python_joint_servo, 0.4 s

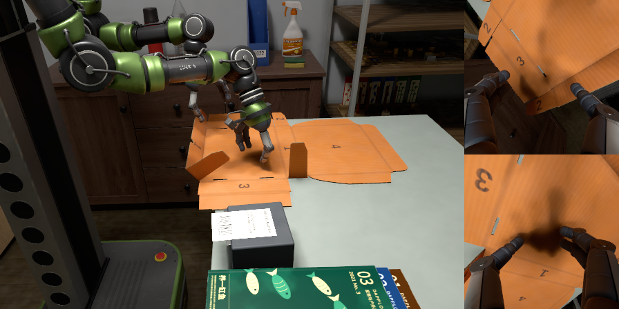R joints -26 11 75 -32 -79 -96, 521 -53 40, -3 13 -99, -60 79 12, 57, tips 0 -38 146, 12 37 146, -12 36 147. L joints -12 -12 110 20 -103 59, 403 146 89, 32 16 -93, -65 -68 -34, 97, tips 0 56 145, 12 -58 147, -12 -58 147. Torso joints 748. Base. Camera 488 -889 526, -3 86 -51, 100 1 -4
right.servo_j([-0.450, 0.193, 1.317, -0.567, -1.373, -1.669])
right.gripper.move(0.057)
right.move_thumb(0.000, -0.038, 0.146)
right.move_index(0.012, 0.037, 0.146)
right.move_middle(-0.012, 0.036, 0.147)
left.servo_j([-0.211, -0.213, 1.915, 0.358, -1.795, 1.025])
left.gripper.move(0.097)
left.move_thumb(0.000, 0.056, 0.145)
left.move_index(0.012, -0.058, 0.147)
left.move_middle(-0.012, -0.058, 0.147)
torso.move(0.748)
base.move(0.000, 0.000, 0.000)

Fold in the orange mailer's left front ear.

right.servo_j([-0.513, 0.186, 1.227, -0.670, -1.269, -1.707])
right.gripper.move(0.060)
right.move_thumb(0.000, -0.039, 0.146)
right.move_index(0.012, 0.038, 0.146)
right.move_middle(-0.012, 0.038, 0.147)
left.servo_j([-0.186, -0.344, 2.027, 0.138, -1.854, 0.509])
left.gripper.move(0.083)
left.move_thumb(0.000, 0.048, 0.145)
left.move_index(0.012, -0.051, 0.147)
left.move_middle(-0.012, -0.050, 0.147)
base.move(0.000, 0.000, -0.001)
